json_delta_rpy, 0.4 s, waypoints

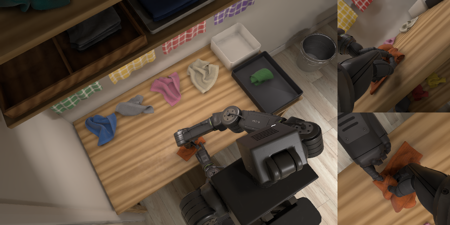R 395 13 843, 14 -78 -61, -11 61 -79, 6, tips 14 32 103, 17 52 105, 4 51 105, -10 48 102, -24 49 92. L 318 18 810, 37 -5 -93, -92 13 -37, 0, tips 28 -66 80, 25 -92 101, 5 -33 54, -8 -31 50, -18 -31 46. Base. Camera 57 228 2288, 36 -11 -93, -51 -85 -10

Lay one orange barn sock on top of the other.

{"right": {"position": {"x": -0.5, "y": 1.5, "z": 2.4}, "rotation": {"roll": 2.9, "pitch": 0.3, "yaw": 0.0}, "grip": 0.29, "thumb": {"thumb_x": -1.0, "thumb_y": -12.5, "thumb_z": 1.1}, "index": {"index_x": 0.1, "index_y": 5.8, "index_z": 0.0}, "middle": {"middle_x": 0.0, "middle_y": 7.5, "middle_z": 0.1}, "ring": {"ring_x": 0.0, "ring_y": 9.7, "ring_z": 0.0}, "little": {"little_x": 0.0, "little_y": 8.6, "little_z": 0.0}}, "left": {"position": {"x": 0.3, "y": -0.1, "z": -5.1}, "rotation": {"roll": 0.0, "pitch": 0.1, "yaw": 0.0}, "thumb": {"thumb_x": 0.3, "thumb_y": -0.2, "thumb_z": 0.7}, "index": {"index_x": -0.1, "index_y": 0.3, "index_z": 0.1}, "middle": {"middle_x": 0.0, "middle_y": 0.0, "middle_z": -0.1}, "ring": {"ring_x": 0.0, "ring_y": 0.0, "ring_z": -0.1}, "little": {"little_x": 0.3, "little_y": -0.1, "little_z": 0.6}}, "base": {"forward": -0.1, "left": -0.1, "turn_left": 0.0}}
